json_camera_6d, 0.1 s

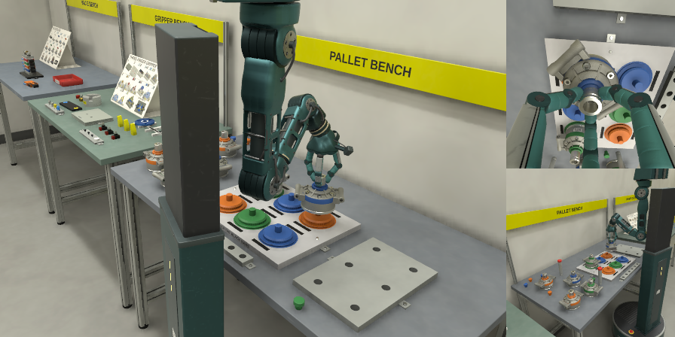R 204 33 1389, -1 92 40, -98 7 -21, 24, tips 0 -21 151, 18 10 152, -17 10 151. Base. Camera 764, 2 -91 -41
{"arm": {"position": [0.204, 0.033, 1.389], "rotation": [0.220, 0.394, -0.893, -0.975, 0.075, -0.207], "gripper": 0.024, "thumb": [0.000, -0.021, 0.151], "index": [0.018, 0.010, 0.152], "middle": [-0.017, 0.010, 0.151]}, "base": [0.000, 0.000, 0.000]}

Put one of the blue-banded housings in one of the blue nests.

{"arm": {"position": [0.190, 0.019, 1.413], "rotation": [0.376, 0.385, -0.843, -0.927, 0.138, -0.350], "gripper": 0.009, "thumb": [0.000, 0.006, 0.136], "index": [-0.014, -0.011, 0.127], "middle": [0.015, -0.009, 0.127]}, "base": [0.000, 0.000, 0.001]}
